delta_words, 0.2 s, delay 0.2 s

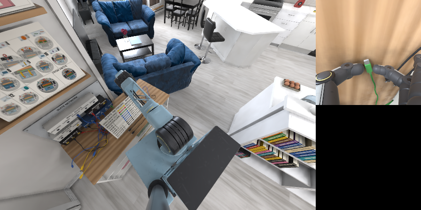R -366 1069 821, 6 96 -26, 84 -19 -51, 19, tips 0 -22 157, 30 115 165, 0 20 160, -30 115 165. Base. Camera 1899, 0 84 54, 100 0 0

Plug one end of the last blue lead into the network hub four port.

R right 10 up 17 near 3 tipnear 1 close 1t500500501i500509492m500501500r500508494 B500500500
